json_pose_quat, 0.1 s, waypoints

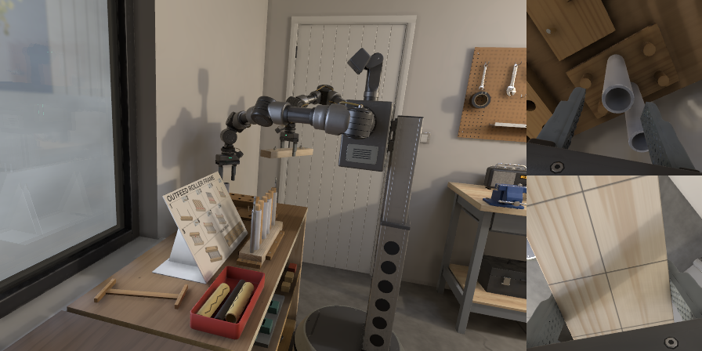R 501 -299 290, 0 0 -100, 91 -42 0, 85. L 668 132 191, 0 1 -100, 54 84 0, 56. Camera -52 1451 545, 36 -91 -21, -92 -38 6
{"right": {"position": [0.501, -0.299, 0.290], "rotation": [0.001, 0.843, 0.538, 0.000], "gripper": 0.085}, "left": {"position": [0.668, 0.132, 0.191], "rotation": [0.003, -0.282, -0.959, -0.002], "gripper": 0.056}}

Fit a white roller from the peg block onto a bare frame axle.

{"right": {"position": [0.500, -0.298, 0.293], "rotation": [0.001, 0.842, 0.540, 0.000], "gripper": 0.075}, "left": {"position": [0.668, 0.135, 0.191], "rotation": [-0.001, -0.282, -0.959, -0.004]}}
